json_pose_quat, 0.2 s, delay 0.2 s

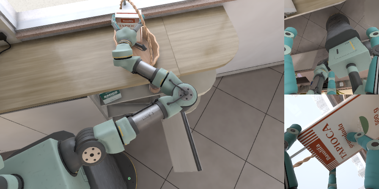R 493 -582 1251, 82 -50 -28, 32 81 -48, 112, tips 0 -74 147, 37 23 147, -63 40 147. L 314 -20 1572, 0 0 -100, 0 -100 0, 142, tips 0 82 147, 71 -41 147, -71 -41 147. Camera -118 -344 1956, 35 -16 -92, -47 -88 -2
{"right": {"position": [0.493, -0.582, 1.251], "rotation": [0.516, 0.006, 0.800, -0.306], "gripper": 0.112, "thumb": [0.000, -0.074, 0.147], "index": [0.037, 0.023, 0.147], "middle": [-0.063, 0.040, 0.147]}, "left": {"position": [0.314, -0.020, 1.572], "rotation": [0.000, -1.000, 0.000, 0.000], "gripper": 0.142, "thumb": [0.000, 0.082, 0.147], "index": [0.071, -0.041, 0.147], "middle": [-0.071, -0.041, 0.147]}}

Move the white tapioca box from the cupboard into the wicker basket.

{"right": {"position": [0.497, -0.587, 1.222], "rotation": [0.516, 0.003, 0.801, -0.303], "gripper": 0.097, "thumb": [0.002, -0.061, 0.150], "index": [0.035, 0.024, 0.147], "middle": [-0.052, 0.017, 0.150]}, "left": {"position": [0.314, -0.019, 1.572]}}
